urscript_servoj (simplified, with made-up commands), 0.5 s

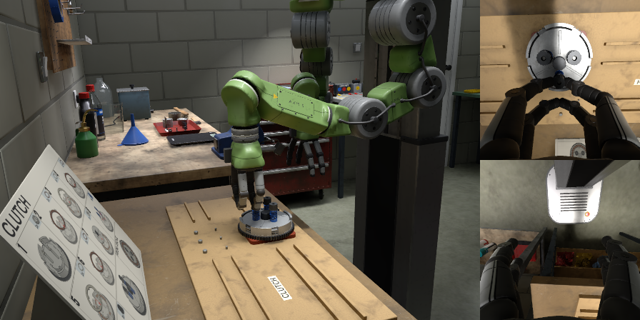R joints -48 -52 20 146 117 152 75, 150 -121 56, 0 0 -100, 0 100 0, 126, tips 18 -74 147, 18 74 147, -18 74 147, -18 -74 147. L joints -3 -20 77 54 58 -145 -38, 480 179 89, 0 0 -100, 14 99 0, 12, tips 18 13 146, 18 -16 146, -18 -5 143, -18 4 143. Torso joints 735. Base. Camera 820 993 430, -36 -90 -26, -92 38 -4
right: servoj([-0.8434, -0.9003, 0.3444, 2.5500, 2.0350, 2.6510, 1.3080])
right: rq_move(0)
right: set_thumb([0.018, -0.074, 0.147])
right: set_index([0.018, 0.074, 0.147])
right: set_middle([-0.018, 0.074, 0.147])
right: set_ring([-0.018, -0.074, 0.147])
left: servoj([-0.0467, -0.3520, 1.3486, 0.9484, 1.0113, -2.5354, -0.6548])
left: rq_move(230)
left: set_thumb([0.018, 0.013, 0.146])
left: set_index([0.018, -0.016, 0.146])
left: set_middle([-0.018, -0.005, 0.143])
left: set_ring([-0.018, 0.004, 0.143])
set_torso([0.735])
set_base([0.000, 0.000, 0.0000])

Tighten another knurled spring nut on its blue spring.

right: servoj([-0.8549, -0.9002, 0.3392, 2.5551, 2.0352, 2.6493, 1.3204])
left: servoj([-0.0572, -0.3492, 1.3169, 0.9938, 1.0382, -2.5676, -0.8586])
left: rq_move(255)
left: set_thumb([0.018, -0.015, 0.129])
left: set_index([0.021, 0.025, 0.120])
left: set_middle([-0.018, 0.025, 0.122])
left: set_ring([-0.018, -0.026, 0.120])
